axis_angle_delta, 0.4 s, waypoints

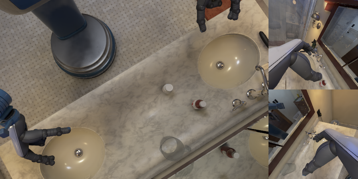R 746 -222 435, 58 57 -58, 39 -82 -42, 136, tips 21 -16 175, 34 148 177, 9 149 178, -14 57 93, -30 56 85. L 664 535 514, 80 -14 -58, -14 -99 6, 102, tips 22 -4 177, 33 -128 178, 9 -128 178, -14 -57 93, -30 -56 85. Camera 780 104 1247, -8 5 -100, 52 85 0

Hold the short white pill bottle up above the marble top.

right position: 0.0 -0.1 0.0; rotation: 0.65 -0.74 -0.17 0.1; thumb: 0.0 0.0 0.0; index: 0.0 0.1 0.0; middle: 0.0 0.0 0.0; ring: 0.0 0.0 0.0; little: 0.0 0.0 0.0
left position: 2.0 1.1 -9.5; rotation: -0.39 -0.24 -0.89 8.6; gripper: 8.8; thumb: -0.1 -0.5 0.0; index: 0.0 0.7 0.0; middle: 0.0 0.7 0.0; ring: -0.1 0.0 0.0; little: 0.0 0.0 -0.1
